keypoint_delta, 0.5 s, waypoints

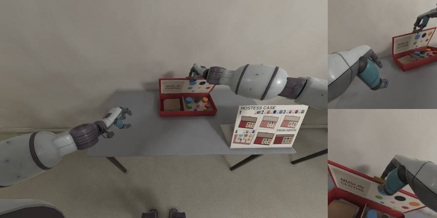R 200 443 711, -23 87 44, 0 -46 89, 9, tips 21 37 153, 23 79 154, 9 54 93. L -211 534 396, 40 84 35, 2 38 -93, 30, tips 21 -23 153, 22 -93 155, 9 -54 93. Base. Head 0 48. Camera 732, 0 74 67, 100 0 0

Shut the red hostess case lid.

R493529442513489530513488519t500500500i500499501m500500500 L500500500t500500500i500500500m500500500 B500500500 E500500
